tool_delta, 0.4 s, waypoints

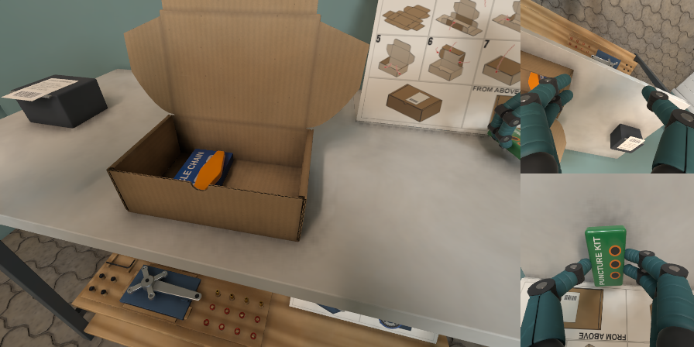R 449 219 372, 2 99 14, -100 0 8, 40, tips 0 -29 145, 12 28 147, -12 28 147. L -281 82 168, -3 99 13, -99 -1 -15, 92, tips 0 55 146, 12 -54 147, -12 -54 147. Base. Head -8 39. Camera 1046, 0 63 78, 100 0 0

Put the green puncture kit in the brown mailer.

R570592416502499514486t500513496i500489497m500490498 L500500500500500500501t500500500i500500500m500500500 B500500500
